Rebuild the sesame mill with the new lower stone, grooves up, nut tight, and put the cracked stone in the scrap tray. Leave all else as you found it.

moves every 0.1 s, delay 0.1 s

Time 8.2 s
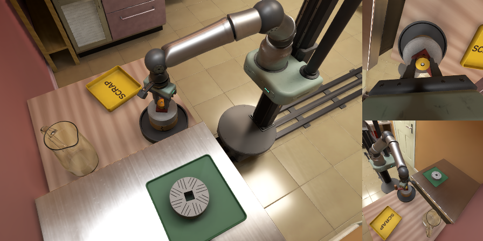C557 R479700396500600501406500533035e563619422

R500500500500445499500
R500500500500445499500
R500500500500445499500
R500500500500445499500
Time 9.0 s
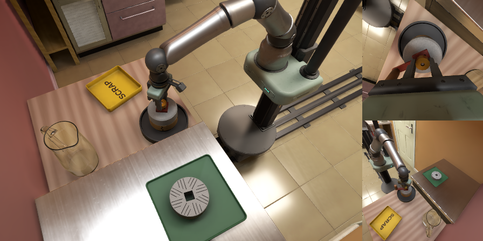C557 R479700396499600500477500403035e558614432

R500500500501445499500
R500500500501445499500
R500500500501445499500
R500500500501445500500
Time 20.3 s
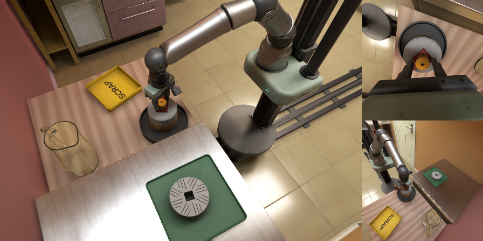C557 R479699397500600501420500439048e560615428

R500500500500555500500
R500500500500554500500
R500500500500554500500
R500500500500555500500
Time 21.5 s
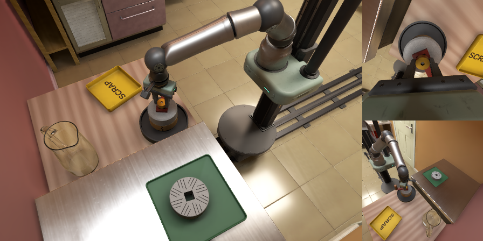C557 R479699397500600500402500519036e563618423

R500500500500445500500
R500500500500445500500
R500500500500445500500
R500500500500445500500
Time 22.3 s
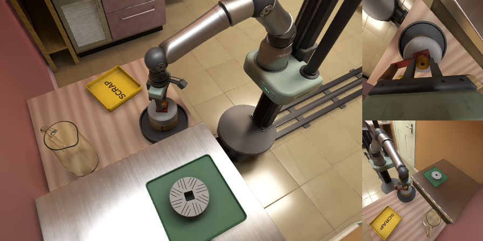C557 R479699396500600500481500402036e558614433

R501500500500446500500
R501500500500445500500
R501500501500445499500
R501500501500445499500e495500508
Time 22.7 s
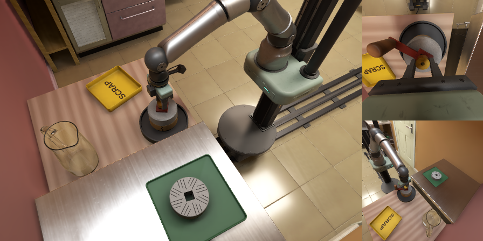C557 R479699396500600500568500427036e554613439

R501500501500445500500
R501500501500445500500
R500500501501446499500
R500500501501445500500
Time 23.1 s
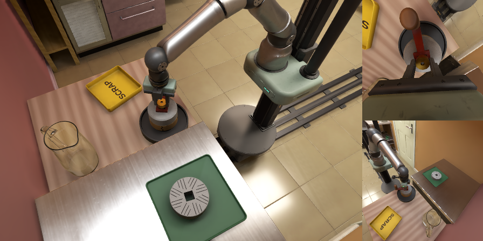C557 R479699396500600500600500502036e551613443

R500500501500445500500
R500500501500446500500
R500500501500445500500
R500500501500445500500
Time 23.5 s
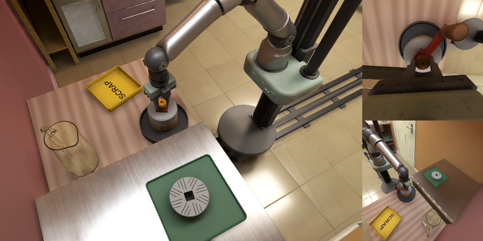C557 R479699396500600500565500576036e548613448

R500500501500445500500
R500500501500445500500
R500499501500448500500
R499498501500461500500
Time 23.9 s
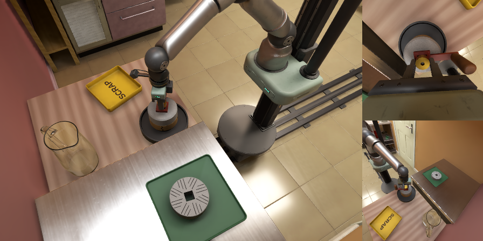C557 R479698396500600500489500599036e545614453

R499497500500476500500
R500497500500489500500
R500497500500496500500
hold
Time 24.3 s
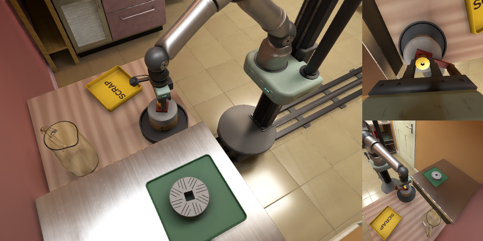C557 R479698396500600500467500594036e544614455

hold
R500500500
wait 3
R500498500500516500513
R500497501500533500500
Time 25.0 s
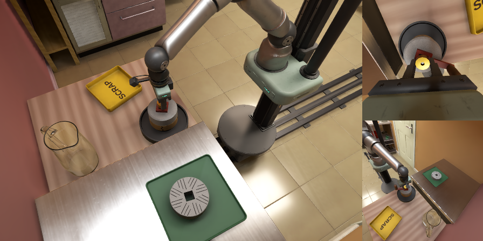C557 R479698396500600500476500597044e544614454

R500498501501544500500
R500501500501551500500
R500501499500554500500
R501500500500555500500
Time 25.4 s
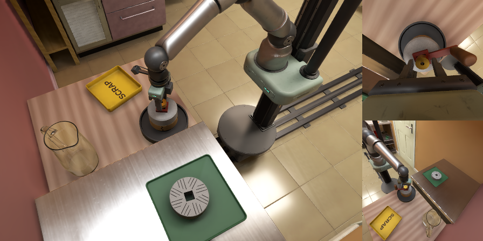C557 R479698396500600501538499592049e546613451

R500500500500555500500
R500501500500555500500
R500501500500554500500
R500500500501554500500
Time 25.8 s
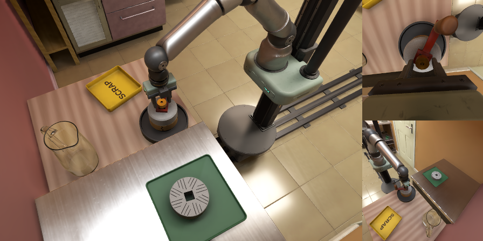C557 R479698397500600500597500523049e550612445

R500500500501555500500
R500501500500555500500
R500501500500555501500
R500500500500553501500
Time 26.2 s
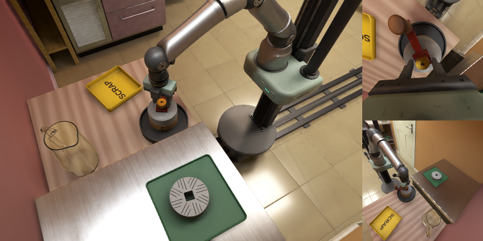C557 R479698397500600500588500452049e552612442

R500500500500547500500
R500501500500534499460
R500501500500498500460
R500500500500463500465
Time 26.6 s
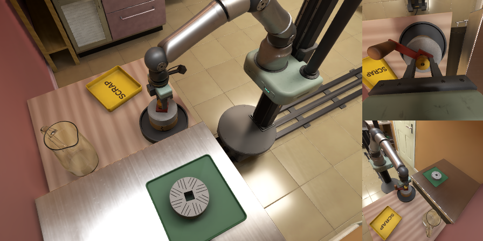C557 R479698396500600500553500415035e554613438

R500500500500448500500
R500500500500445500500
R500500500500444500500
R500500500500444500500
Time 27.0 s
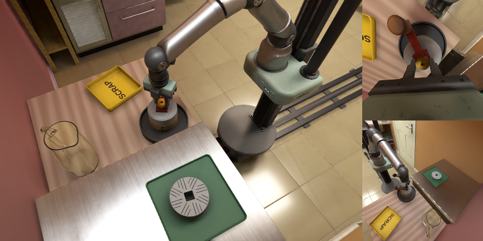C557 R479698397500600500596500471035e552612442

R500500500500445500500e495500508
R500500500500446500500
R500500500500446500500
R500500500500445499500
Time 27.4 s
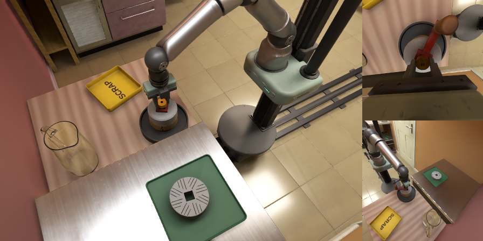C557 R479698397500600501586500551035e549613446

R501500500500445499500
R501500500500445500500
R501500500500445500500
R501499500500448499500
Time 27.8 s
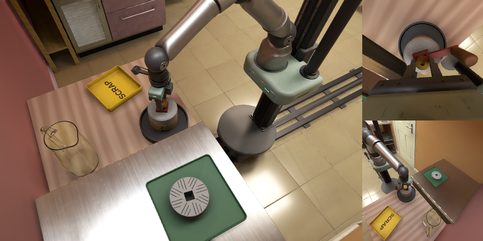C557 R479698396499600501519499598035e546613451

R501498501500461499500
R501497501500476500500
R501498501500489500500
R500499501500497499500
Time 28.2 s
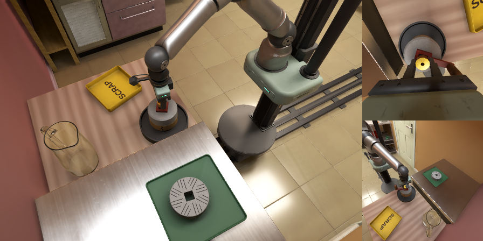C557 R479698396499600500467499594035e544614455

hold
hold
R501491500
R501482500
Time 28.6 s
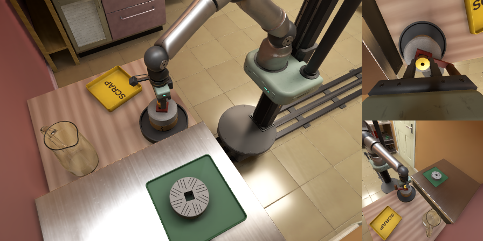C557 R479697396500600500467500594035e543615455

R502479499500501500500
R504482496500502500500
R509486491500505500500
R515490486500508500500
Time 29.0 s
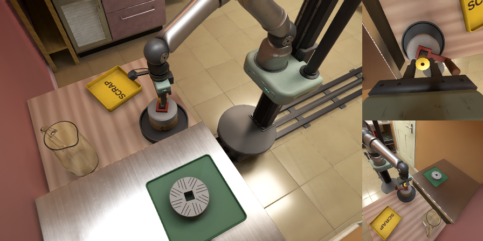C557 R481688395500600500471500596035e546612454

R522496479500511500500
R528500473500515500500
R533503469500517500500
R534504467500518500500
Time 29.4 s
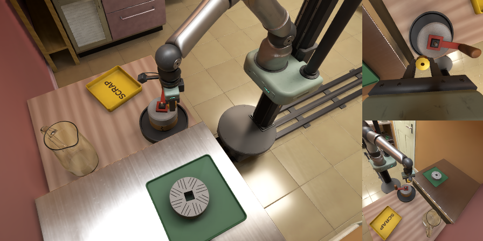C557 R491688385500600500488500599035e550610451

R534505466500519500500
R533506465501518500500
R530508467500517499500
R526510471500515499500
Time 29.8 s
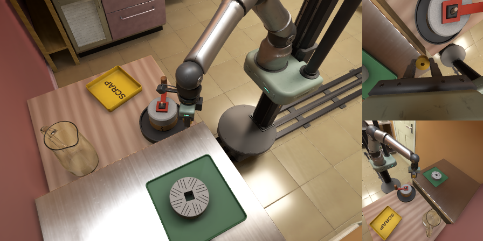C557 R507691368501600501519499598035e556610440

R518514480500511500500
R512517487500507500500
R505519494
R501518498
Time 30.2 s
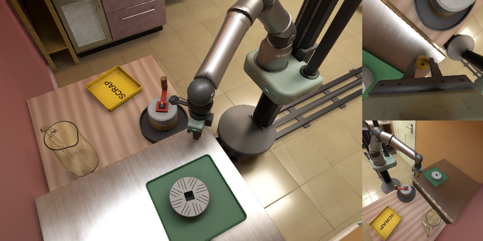C557 R513698361501600501531499595035e557613435

R500511500
R500504500
hold
R500502501500500500500
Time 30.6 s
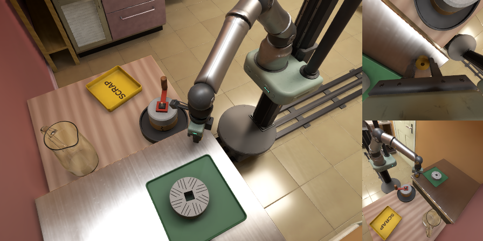C557 R513701361501600500531499595035e557613434

hold
hold
R500500500500500500500
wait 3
R500500500500500500514
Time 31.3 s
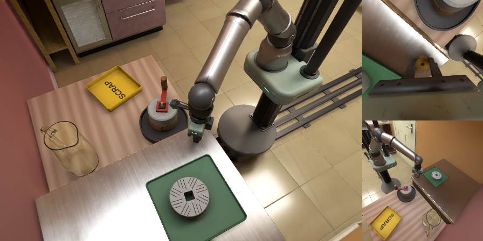C557 R513701361500600500531500595035e557613435

hold
hold
hold
R500496500
R500486501
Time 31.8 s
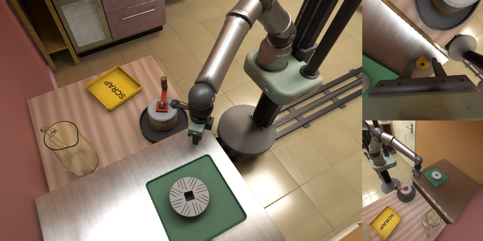C557 R513701361500600500531500595049e557613434

R499477505500499501500
R497473515500496504500
R494472526500494507497
R492473536500491510500
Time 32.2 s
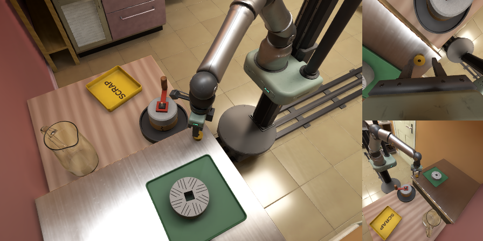C557 R512691366496600500527501596048e560609438

R490476542500489512500
R489480544500489513500
R487485543500489514500
R485490541501488514500
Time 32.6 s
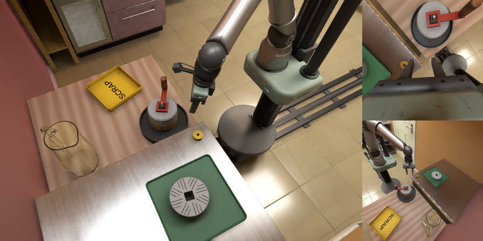C557 R507681384478597498511505599046e571597452

R484494540501488513500
R483498539500489513500
R482500537500489513500
R481502536500489513500
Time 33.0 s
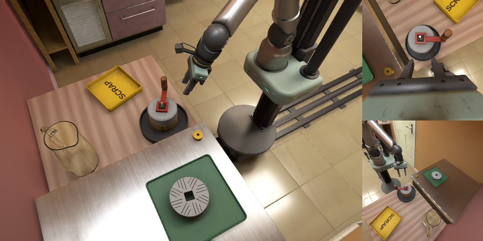C557 R500679402459591492492505600046e582590463

R481504535500489513500
R482505534500489513500
R484505529499490511500
R487504521499493508500
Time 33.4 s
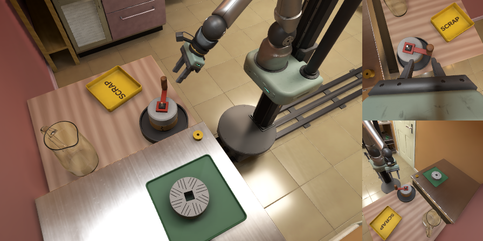C557 R492681419443580483473501596046e590587471

R492503513500496505500
hold
R499500502500500501500
hold
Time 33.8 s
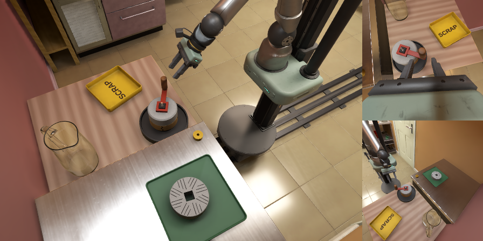C557 R490682422440577481469500595046e591587471

hold
R495507498
R489515496
R486519495
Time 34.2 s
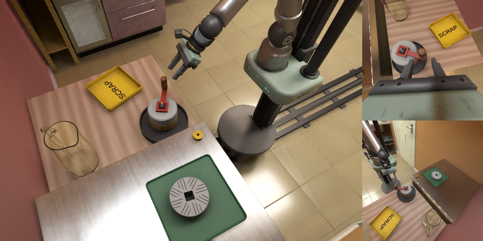C557 R488684422440577481469500595046e589587471

R486519495
R486518495
R486518495
R488516496
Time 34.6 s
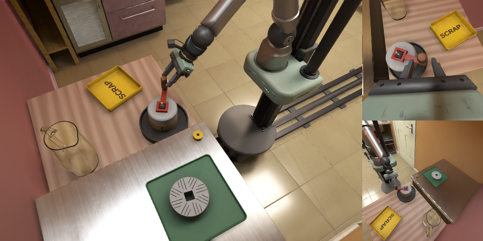C557 R482692419440577481469500595046e580590466

R490512497
R494507499
R497503500
hold
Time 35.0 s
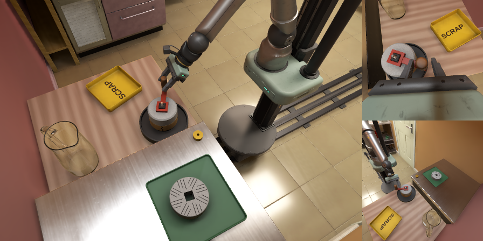C557 R478697418440577481469500595046e575593462

hold
R500500500500500500460
R500500500500500500460
R500500500500500500463
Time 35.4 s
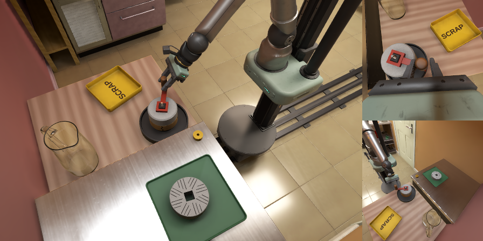C557 R478697418440577481469500595024e574593462

hold
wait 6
R500490500
R500478500
R500472500
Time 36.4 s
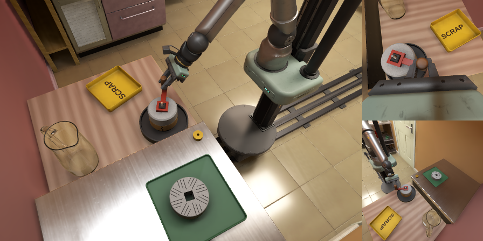C557 R478694418440578481469499595024e575592465

R499473501
R495479509499501500500
R489489520499502500500
R483506529500503500500
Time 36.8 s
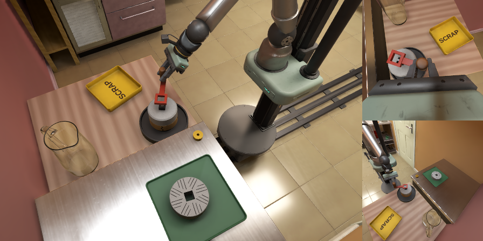C557 R477684420440577481470500595024e578590470

R481520535500504500500
R483530537500504501500
R488535537500503501500
R491538534500503500500
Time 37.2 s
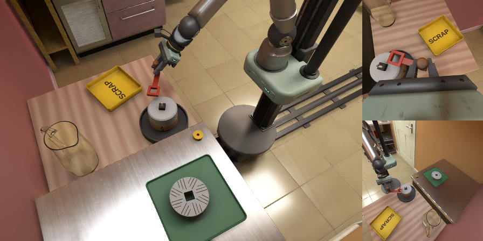C557 R469694437438577485475499597024e570593471

R492540533
R494540529500502500500
R495538526500503500500
R496532520e480515484
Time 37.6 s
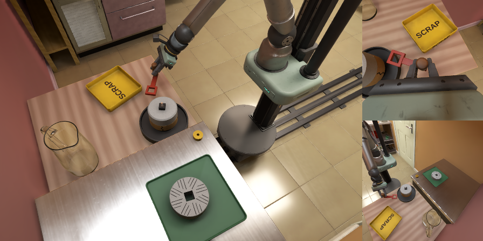C557 R466709449438578487478500598024e563597466

R497526516e482513491
R499522512500501500500e485512491
R499521507e486512489
R499520504e487513489
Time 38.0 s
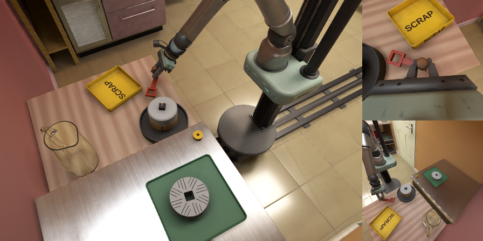C557 R465723457438578488481499598024e553605458

R500517501e489511491
R501511500e493507495
hold
hold
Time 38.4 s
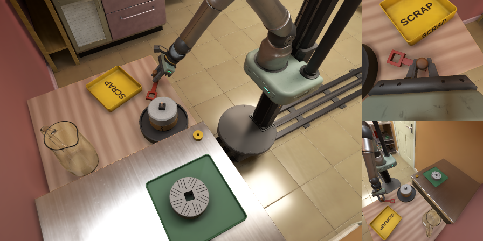C557 R464729457438577488481500598024e550608456

R500502500500500500500
hold
hold
R500500500
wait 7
R500500500500500500522
hold
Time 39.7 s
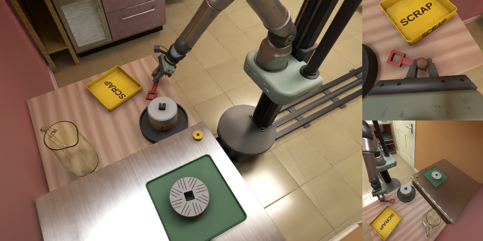C557 R464729457438577488481500598024e550608456

hold
hold
R502498500
R508491502
R515483502
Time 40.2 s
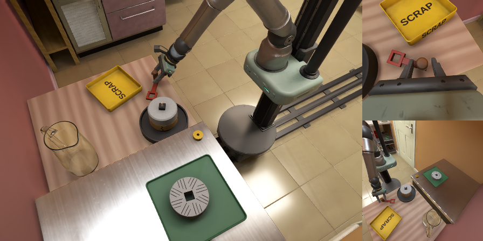C557 R465728457438577488481500598046e552607456

R519477498500501500500
R518475491500502500500
R515474480500503501500
R511474469500504502500
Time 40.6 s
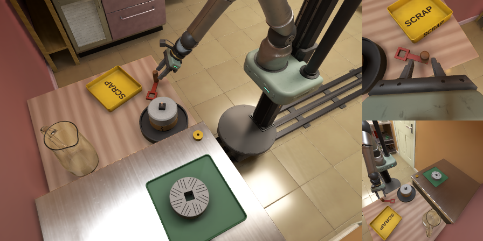C557 R472720456437577489482500598046e561600457

R509475461500505502500
R507476458500505502500
R507477456500505502500
R508478455500505502500
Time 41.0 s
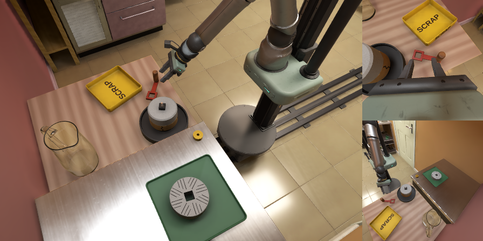C557 R476707438434575494490499599046e578597443

R508479454500506502500
R509481453500506502500
R511484453500506502500
R513486454500506503500
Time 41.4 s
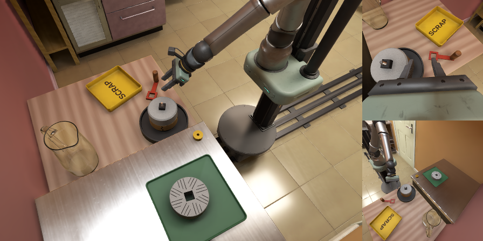C557 R480699420432574499498500600046e589599432

R513488455500505503500
R513491459500505502500e526518472
R510495470500504502500e520516478
R507498479500503501500
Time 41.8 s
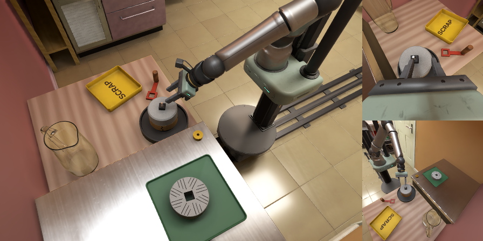C557 R486693399430571505507500600046e603608417

R503499492
hold
R500500500
hold
